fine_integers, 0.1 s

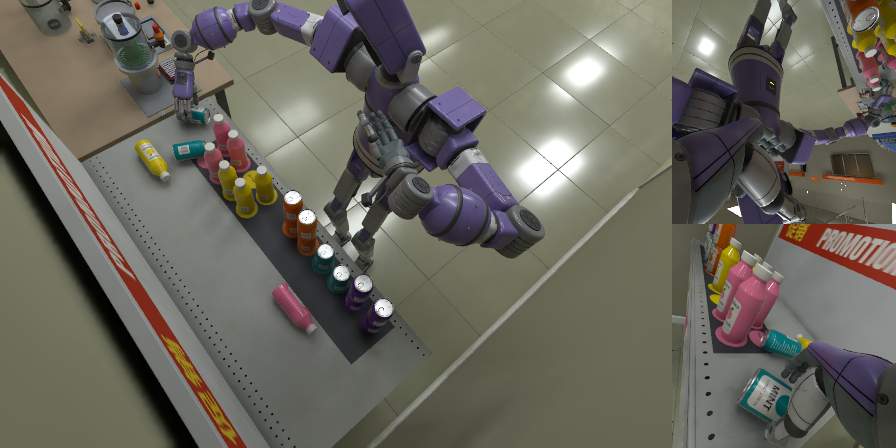R 382 -546 50, 10 10 -99, 74 66 14, 67, tips 15 5 124, 21 88 126, 4 88 126, -12 87 121. L 218 101 506, -13 -93 35, 59 21 78, 77, tips 15 -1 125, 21 -92 125, 4 -93 126, -12 -93 122. Base. Camera 691 473 1214, -32 -28 -90, -76 65 7
38230,-54618,5003,12542,28193,1995,6747,1488,549,12444,2086,8770,12561,376,8823,12578,-1215,8724,12122,21777,10089,50599,12106,2783,-6341,7666,1533,-88,12462,2109,-9247,12529,382,-9261,12570,-1202,-9273,12153,0,0,0

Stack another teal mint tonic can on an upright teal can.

38321,-54545,3803,12501,28152,1905,4720,1487,1706,12443,2086,7675,12561,375,7628,12577,-1215,7469,12121,21766,10094,50606,12113,2778,-6336,7666,1535,-110,12465,2107,-9234,12528,386,-9278,12571,-1198,-9291,12153,6,2,-1
